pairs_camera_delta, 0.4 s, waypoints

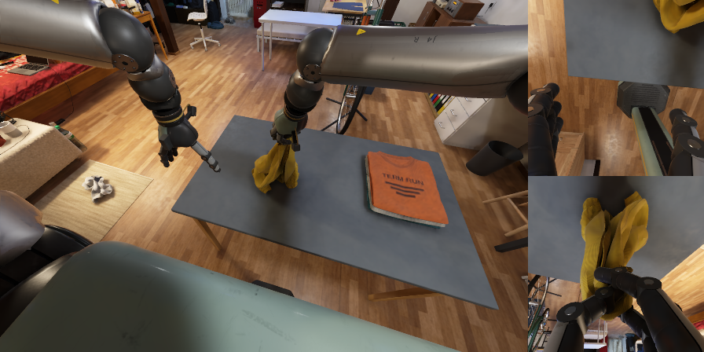R 67 -133 605, -8 22 97, -98 15 -11, 0, tips 0 1 141, 23 -14 139, 0 18 149, -23 -9 140. L -209 -40 526, 0 60 80, 96 21 -16, 126, tips 0 76 145, 23 -74 147, 0 -74 147, -23 -74 147. Base. Head 16 53. Camera 707, 0 -60 -80

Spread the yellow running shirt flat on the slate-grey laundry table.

R: position x=+6 y=-40 z=-39 rotation rx=+6.8 ry=-1.6 rz=+0.4 thumb thumb_x=+0 thumb_y=+21 thumb_z=-15 index index_x=+0 index_y=-1 index_z=-1 middle middle_x=+0 middle_y=-27 middle_z=-12 ring ring_x=+0 ring_y=-3 ring_z=-2 | L: position x=+0 y=+0 z=+0 rotation rx=+0.1 ry=+0.0 rz=+0.0
